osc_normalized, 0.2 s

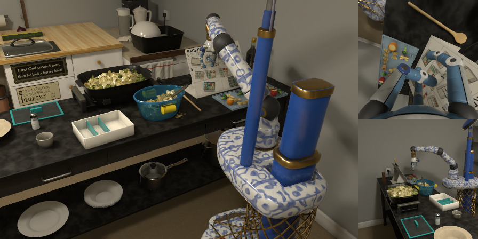R 605 2 1053, -1 1 -100, 100 4 -1, 40, tips 0 28 102, 24 14 146, -24 14 147. Base. Camera -937 807 1690, 80 -33 -50, -37 -93 2

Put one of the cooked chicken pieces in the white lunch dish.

[0.000, 0.000, 0.000, 0.000, 0.000, 0.000, 0.43, 0.000, 0.000, 0.000, 0.000, 0.000, 0.000, 0.000, 0.000, 0.000, -0.017, -0.224, -0.138]
